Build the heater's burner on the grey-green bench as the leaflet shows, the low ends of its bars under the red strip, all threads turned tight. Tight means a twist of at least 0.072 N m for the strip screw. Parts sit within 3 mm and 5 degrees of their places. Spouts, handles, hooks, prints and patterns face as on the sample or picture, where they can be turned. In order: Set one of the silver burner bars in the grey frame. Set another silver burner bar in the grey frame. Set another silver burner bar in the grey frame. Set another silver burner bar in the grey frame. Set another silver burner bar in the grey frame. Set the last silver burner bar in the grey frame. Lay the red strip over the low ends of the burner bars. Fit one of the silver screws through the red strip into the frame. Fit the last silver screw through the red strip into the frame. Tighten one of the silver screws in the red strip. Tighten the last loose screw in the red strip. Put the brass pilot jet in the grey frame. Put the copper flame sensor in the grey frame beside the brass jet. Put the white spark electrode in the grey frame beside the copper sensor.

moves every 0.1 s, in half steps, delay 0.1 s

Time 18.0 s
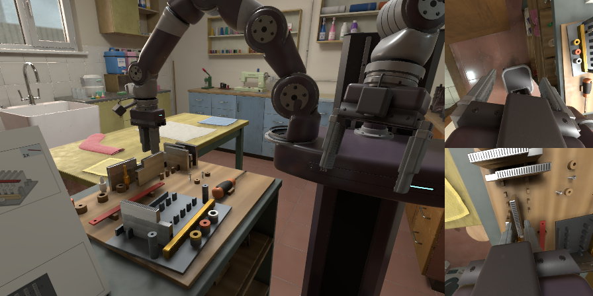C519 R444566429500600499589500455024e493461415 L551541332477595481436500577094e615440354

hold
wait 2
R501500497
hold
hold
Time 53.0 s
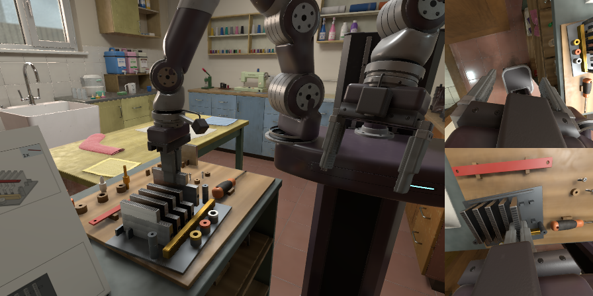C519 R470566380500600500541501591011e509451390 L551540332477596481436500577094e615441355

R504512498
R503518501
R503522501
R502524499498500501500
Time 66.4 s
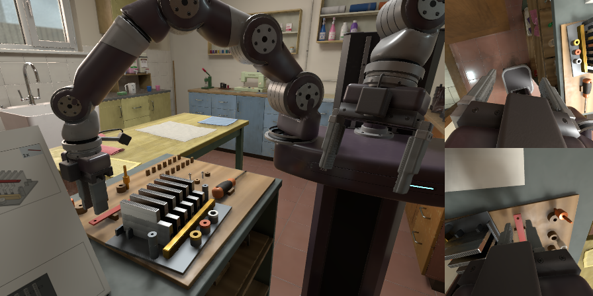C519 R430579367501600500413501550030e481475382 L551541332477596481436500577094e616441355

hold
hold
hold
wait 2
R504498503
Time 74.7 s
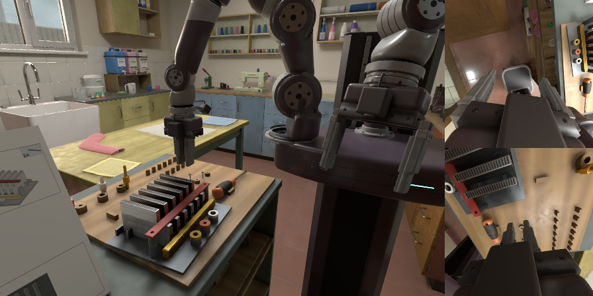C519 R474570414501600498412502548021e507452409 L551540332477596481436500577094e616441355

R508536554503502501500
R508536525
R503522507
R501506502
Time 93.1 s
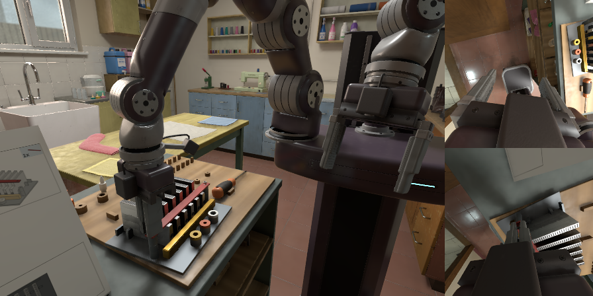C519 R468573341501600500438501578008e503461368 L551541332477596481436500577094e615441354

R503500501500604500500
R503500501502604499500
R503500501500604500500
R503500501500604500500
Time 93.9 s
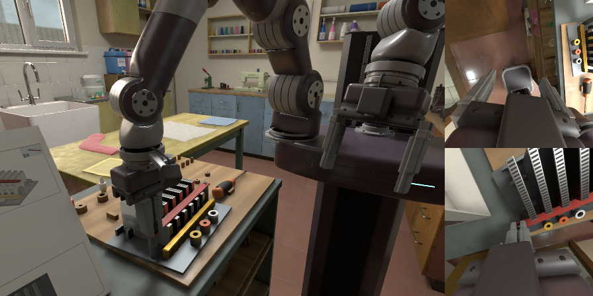C519 R468573341501600500576499565008e503461368 L551541332477596481436500577094e615441354

R503500501500604500500
R503500501500604500500
R503500501501604502500
R503500501501604502500
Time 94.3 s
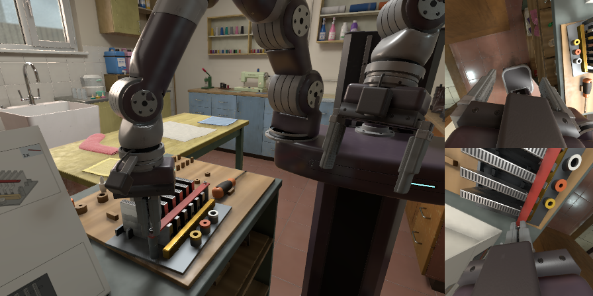C519 R468573341501600500600499494008e503461368 L551541332477596481436500577094e615441354

R503500501501604502500
R503500501500596500500
R503500501500560500500
R503500501502524499500
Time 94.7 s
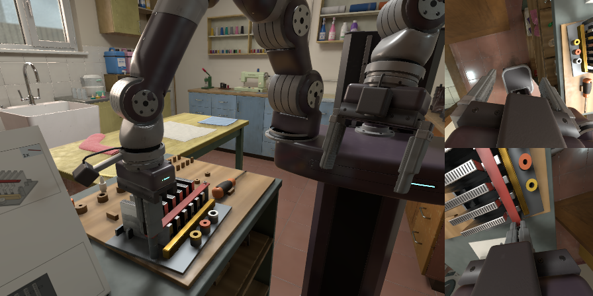C519 R468573341501600499577499436008e503461368 L551541332477596481436500577094e615441354

hold
hold
R503500501500498500510
R503500501500498500506
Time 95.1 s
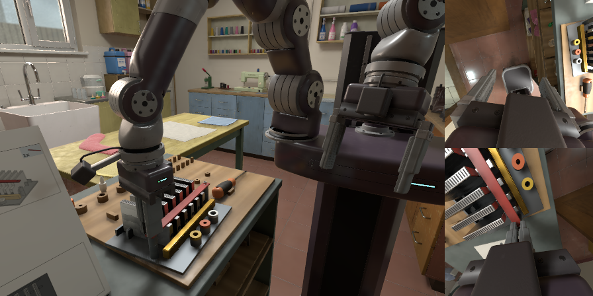C519 R468573341502600500575499434016e502461368 L551541332477596481436500577094e615441354

hold
hold
hold
R503496501499500503500
R503496501499492503500
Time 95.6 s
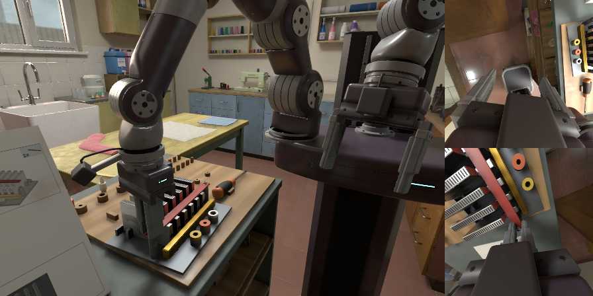C519 R468573341501600500576499435014e503461368 L551541332477596481436500577094e615441354

R503496501498454501500
R503496501500412500500
R503498501500390500500
R503498501500386500500
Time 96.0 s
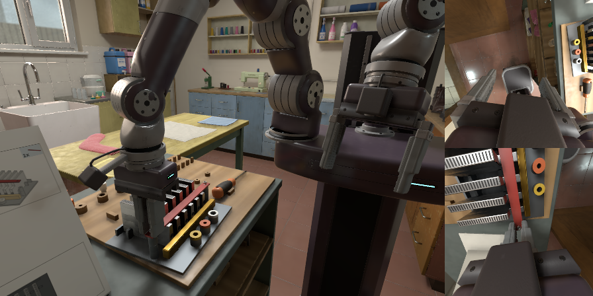C519 R468573341501600500598499482014e503461368 L551541332477596481436500577094e615441354

R503498501500386500500
R503498501500386500500
R503498501500386500500
R503498501500388500500
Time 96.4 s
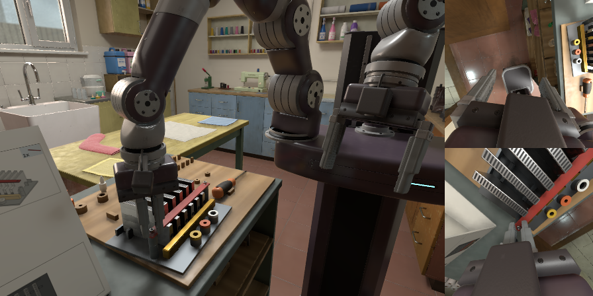C519 R468573341500600500579500561014e503461368 L551541332477596481436500577094e615441354

R503498501500388500500
R503498501500386500500
R501498502500386500500
R500498500500386500500
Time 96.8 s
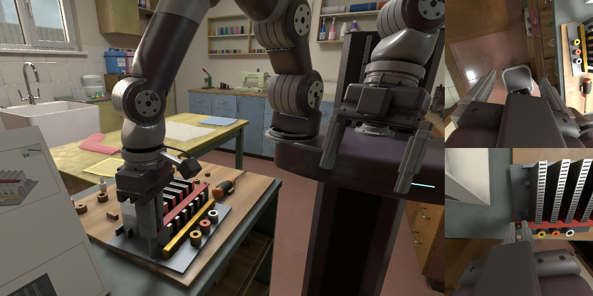C519 R468573341500600500508500600014e503461368 L551541332477596481436500577094e615441354

R502498499500386500500
R503498501500386500500
R503496501500386500500
R503496501500386500500
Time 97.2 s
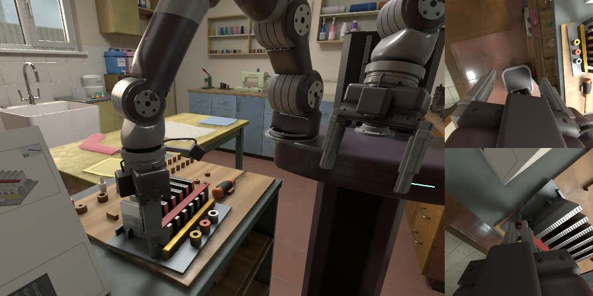C519 R468573341500600499431501572014e503461368 L551541332477596481436500577094e615441354

R503498501500386500500
R503498501500388500500
R502498499500388500500
R502498499500386500500
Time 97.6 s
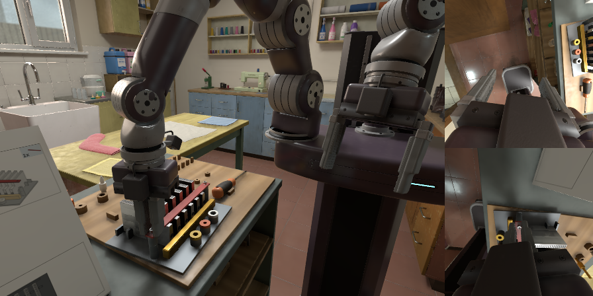C519 R468573341501600499400501498014e503461368 L551541332477596481436500577094e615441354

R503498501501386502500
R503498501501386502500
R503498501500386500500
R503498501500386500500
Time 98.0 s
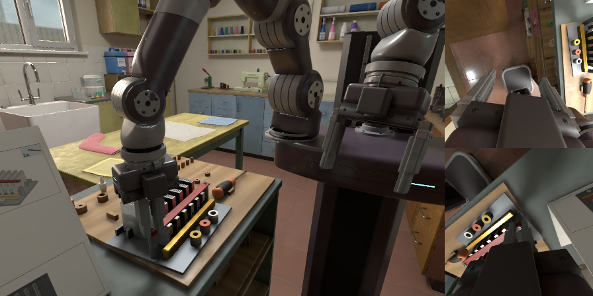C519 R468573341500600500435500424014e503461368 L551541332477596481436500577094e615441354

R501498502500388500500
R503498501500386500500
R503498501500386500500
R503498501500394500500
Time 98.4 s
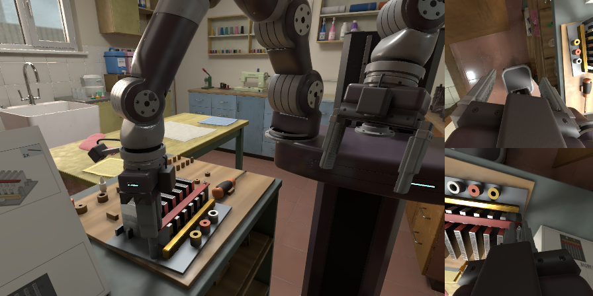C519 R468573341500600500513500401014e503461368 L551541332477596481436500577094e615441354

R503498501500434500500
R503498501498476501500
R503498501498496501500
R503498501500500500486
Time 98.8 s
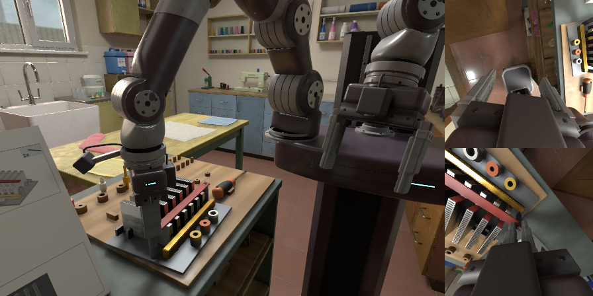C519 R468573341500600499541499409014e503461368 L551541332477596481436500577094e615441354

hold
hold
hold
R503498501500508500500
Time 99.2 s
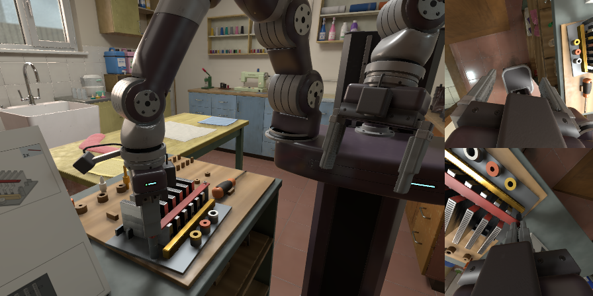C519 R468573341500600499541499409008e503461368 L551541332477596481436500577094e615441354

R503498501500546500500
R503498501500588500500
R503498501500610500500
R503498501500614500500
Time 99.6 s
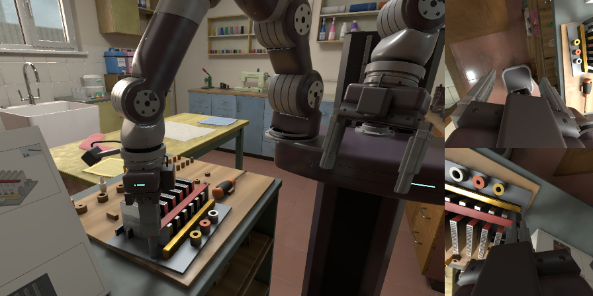C519 R468573341500600499489499401008e503461368 L551541332477596481436500577094e615441354

R503498501500614500500
R501498502500612500500
R501498502500612500500
R503498501500614500500
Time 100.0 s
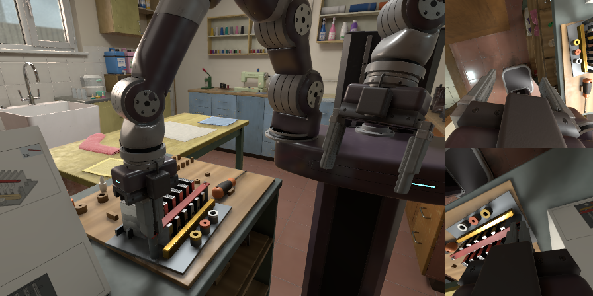C519 R468573341500600499419500441008e503461368 L551541332477596481436500577094e615441354

R504498503500614500500
R504498503500614500500
R504498503500614500500
R504498503500614500500
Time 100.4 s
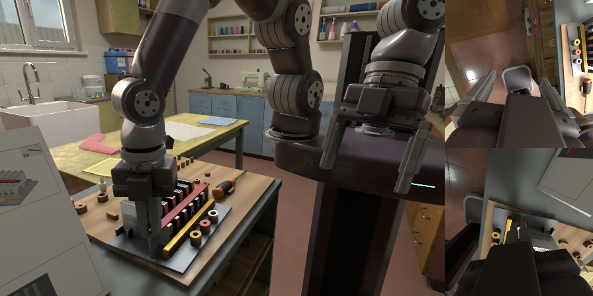C519 R468573341500600499401500511008e503461368 L551541332477596481436500577094e615441354

R504498503500614500500
R504498503500614500500
R504498503499614498500
R504498503499612498500
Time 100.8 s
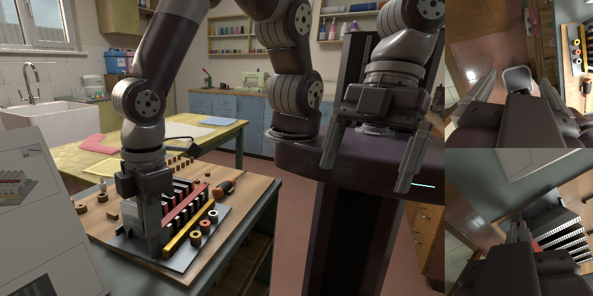C519 R468573341500600499450501587008e503461369 L551541332477596481436500577094e615441354

R505498502500612500500
R505498502500614500500
R505498502499614498500
R505498502499614498500
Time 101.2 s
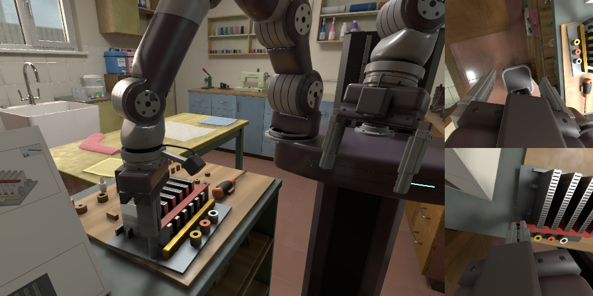C519 R468573341500600499531501595008e503461369 L551541332477596481436500577094e615441354

R504498500500614500500
R504498500500614500500
R504498500500614500500
R504498500500614500500
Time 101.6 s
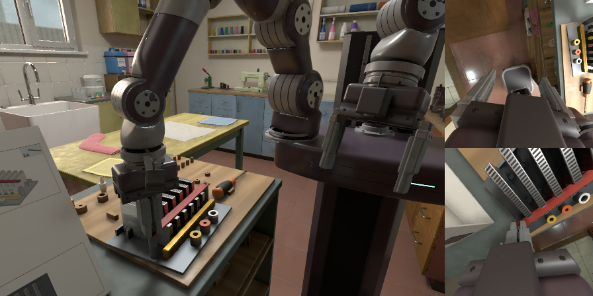C519 R468573341500600500591500541008e503461368 L551541332477596481436500577094e615441354

R504498500500612500500
R503498501500614500500
R503498501498614501500
R503498501498606501500
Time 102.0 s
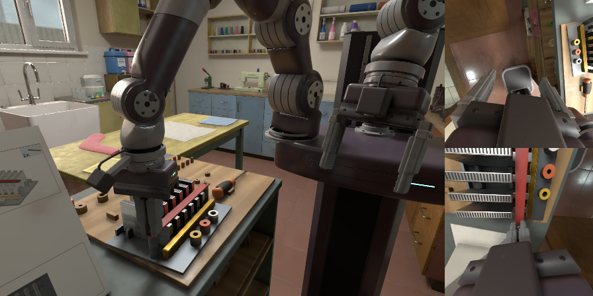C519 R468573341500600499592499460008e503461369 L551541332477596481436500577094e615441354

R503498501500568500500
hold
hold
R503498501500500500500
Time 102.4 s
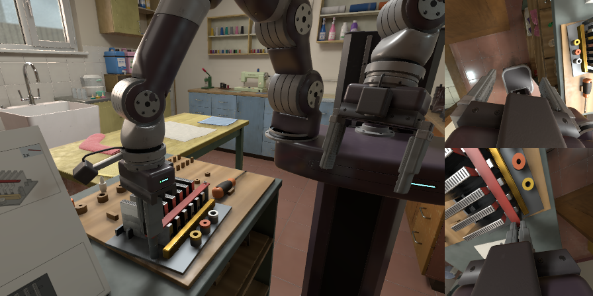C519 R468573341500600499576499435008e503461369 L551541332477596481436500577094e615441354

R503498501500500500510
R503498501500500500506
hold
hold
R502496499500492500500
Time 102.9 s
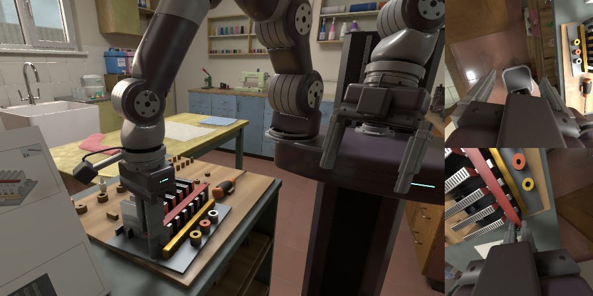C519 R468573341500600499576499434014e503461369 L551541332477596481436500577094e615441354

R502496499500454500500
R503496501500412500500
R503498501500390500500
R503498501500386500500
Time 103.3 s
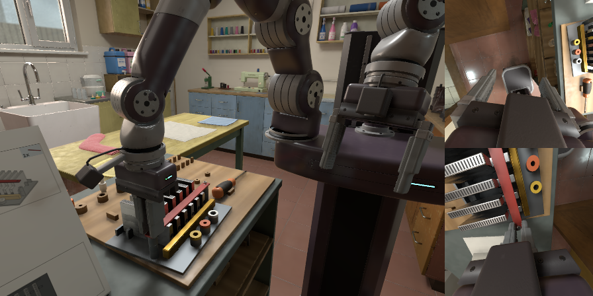C519 R468573341501600499593499462014e503461369 L551541332477596481436500577094e615441354

R503498501500386500500
R503498501498386501500
R503498501498386501500
R501498502500386500500
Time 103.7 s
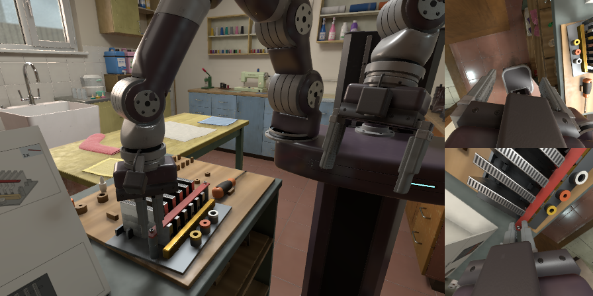C519 R468573341500600499585500553014e504461369 L551541332477596481436500577094e615441354

R501498502500386500500
R502498499500388500500
R502496499500388500500
R503496501500386500500
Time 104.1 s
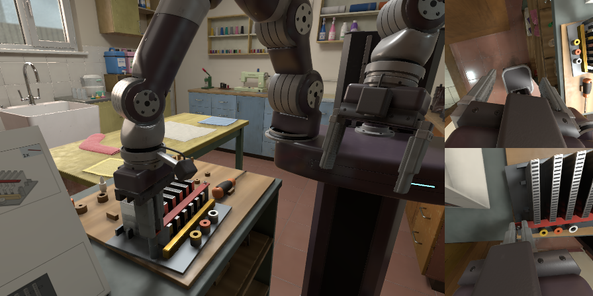C519 R468573341500600499518501598014e504461369 L551541332477596481436500577094e615441354

R503498501500386500500
R503498501501386502500
R503498501501386502500
R503498501500386500500
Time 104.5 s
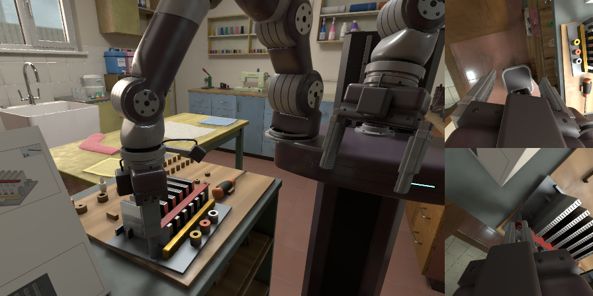C519 R468572341500600499439501579014e504461369 L551541332477596481436500577094e615441354

R503498501500386500500
R503498501500388500500
R503498501500388500500
R503498501500386500500
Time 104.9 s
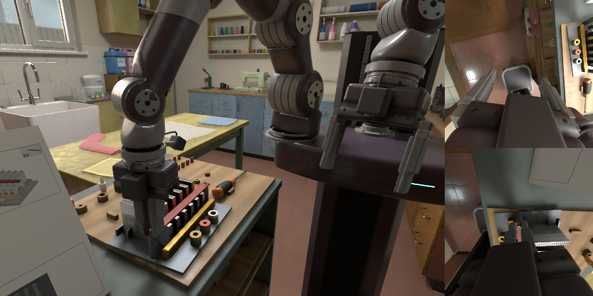C519 R468573341500600499402501519014e504461369 L551541332477596481436500577094e615441354

R503498501500386500500
R503498501501386502500
R502498499501386502500
R502498499500386500500
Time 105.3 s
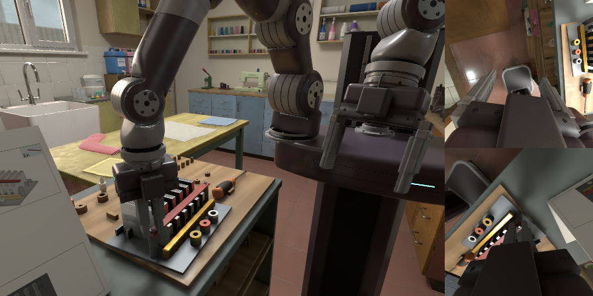C519 R468573341500600499427500431014e504461369 L551541332477596481436500577094e615441354

R503498501500386500500
R501498502500388500500
R503498501500388500500
R503498501500394500500
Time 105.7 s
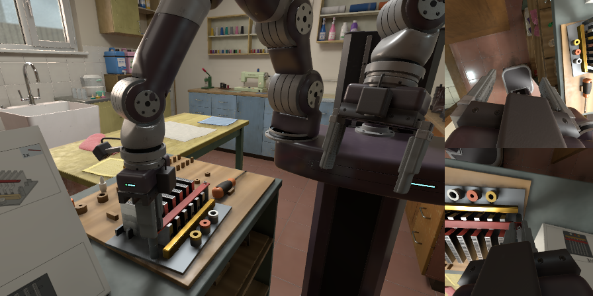C519 R468573341500600500502500400014e504462369 L551541332477596481436500577094e615441354

R503496501498432501500
hold
R503498501500496500500
R503500501500500500486
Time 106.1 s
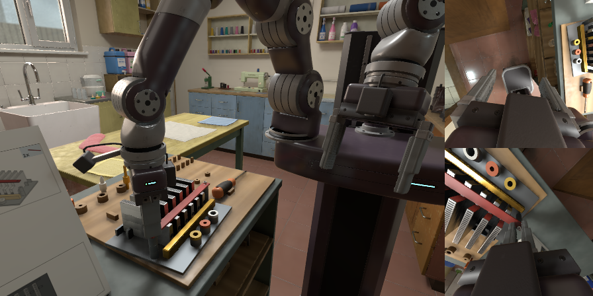C519 R468572341500600499541499409014e504461369 L551541332477596481436500577094e615441354

hold
hold
R503498501
R503498501500508500500
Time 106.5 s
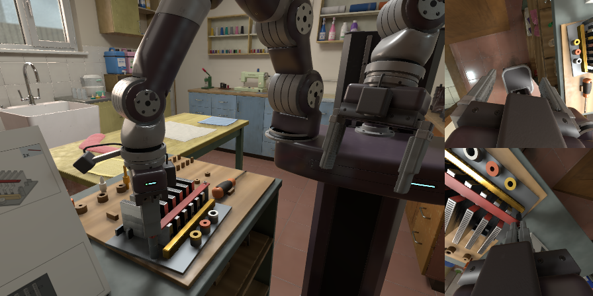C519 R468573341500600499541499409008e504461369 L551541332477596481436500577094e615441354

R503498501500546500500
R503498501500588500500
R503498501500610500500
R503498501500614500500
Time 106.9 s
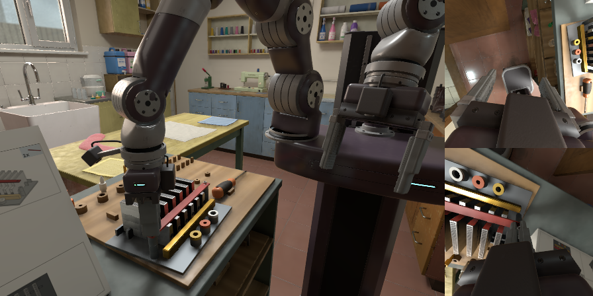C519 R468573341500600499500499400008e504461369 L551541332477596481436500577094e615441354

R503498501500614500500
R503498501500612500500
R503498501500614500500
R503498501500614500500
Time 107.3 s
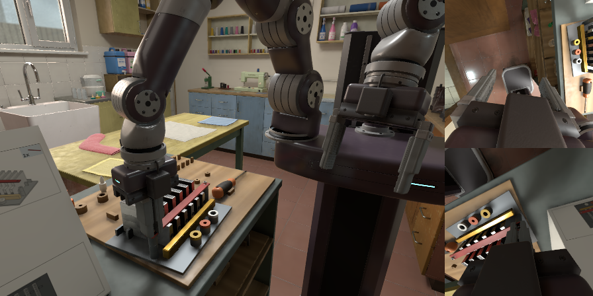C519 R468573341500600499419500442008e504462369 L551541332477596481436500577094e615441354

R504498503500614500500
R504498503500614500500
R504498503500614500500
R504498503500612500500
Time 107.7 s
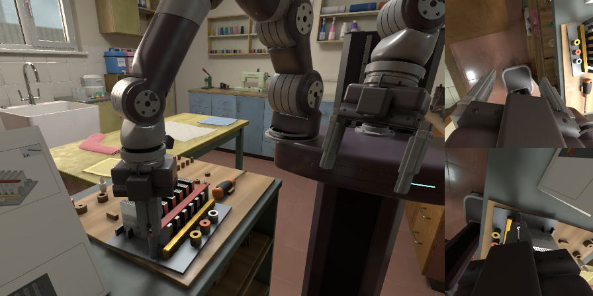C519 R468573341500600499402500521008e504462369 L551541332477596481436500577094e615441354

R504498503500612500500
R504498503500614500500
R504498503500614500500
R504498503500614500500
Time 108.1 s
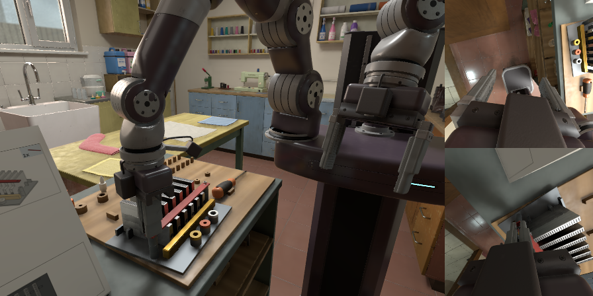C519 R468573341500600499450501587008e504462369 L551541332477596481436500577094e615441354

R504498503500614500500
R505498502500614500500
R504498500500614500500
R504498500500614500500
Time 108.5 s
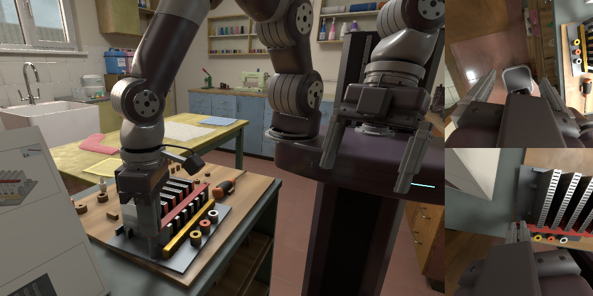C519 R468573341500600500531500595008e504462369 L551541332477596481436500577094e615441354

R504498500500614500500
R504498500500614500500
R504498500500612500500
R503498501498612501500
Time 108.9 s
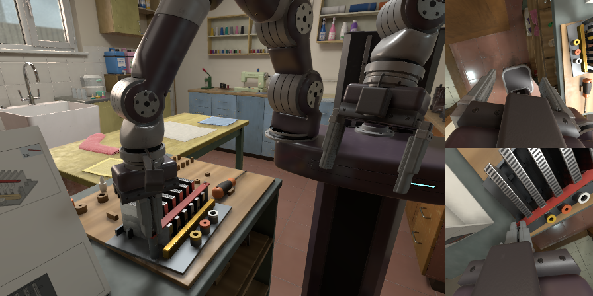C519 R468573341500600500591500541008e504462369 L551541332477596481436500577094e615441354

R503498501498614501500
R503498501500614500500
R503498501500614500500
R503498501500606500500
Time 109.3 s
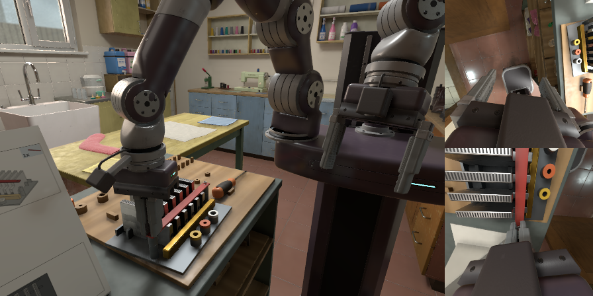C519 R468573341500600499592499460008e504462369 L551541332477596481436500577094e615441354

R503498501500568500500
hold
hold
R503498501500500500500
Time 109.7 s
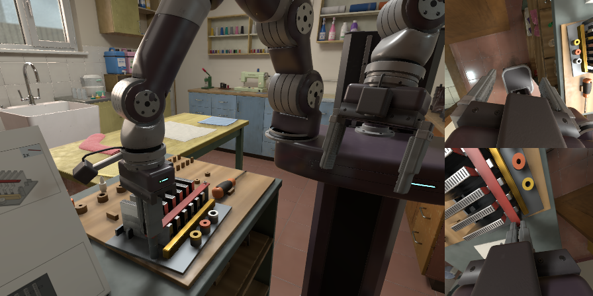C519 R468573341500600499576499435008e504462369 L551541332477596481436500577094e615441354

hold
R503498501500500500510
R503498501500500500506
R503498501500492500500
R502496499500454500500
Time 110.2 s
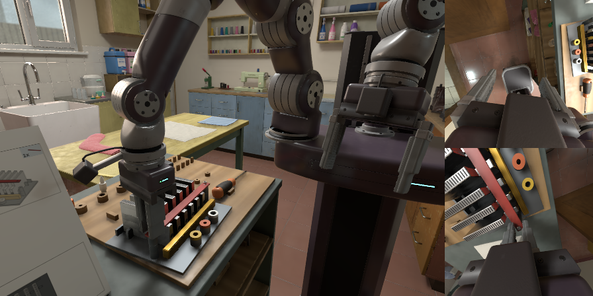C519 R468573341501600499577499436014e504462369 L551541332477596481436500577094e615441354

R502496499500412500500
R503496501500390500500
R503498501500386500500
R503498501500386500500
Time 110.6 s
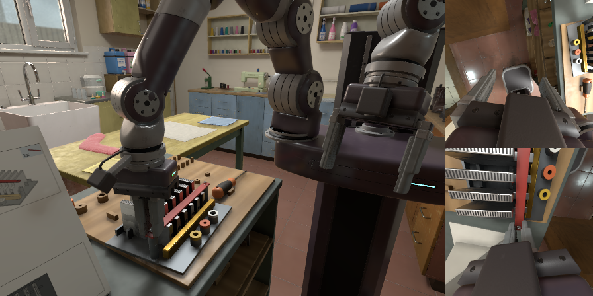C519 R468573341501600500600499503014e504462369 L551541332477596481436500577094e615441354

R503498501498386501500
R501498502498386501500
R501498502500388500500
R503498501500386500500
